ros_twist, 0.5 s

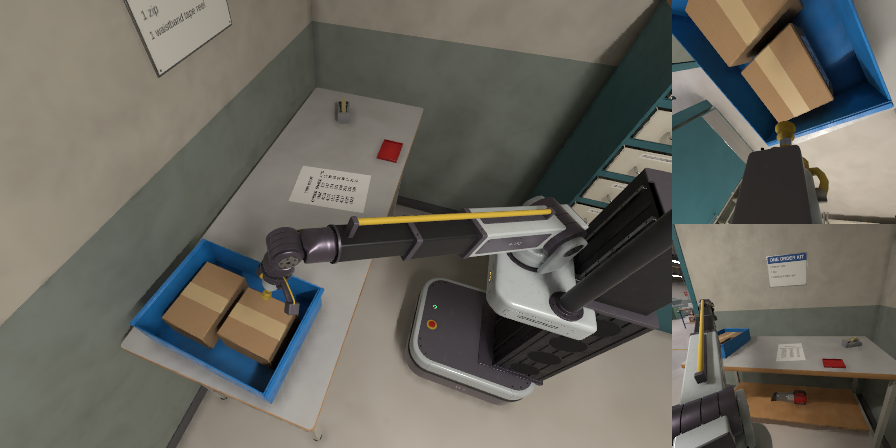R 719 497 229, 29 19 -94, -43 -85 -30, 40. Camera 446 760 943, 21 -58 -79, -94 -34 0

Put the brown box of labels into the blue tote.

twist: {linear: {x: -0.034, y: -0.026, z: 0.052}, angular: {x: 0.10, y: -0.07, z: 0.01}}
gripper: {position: 0.040}
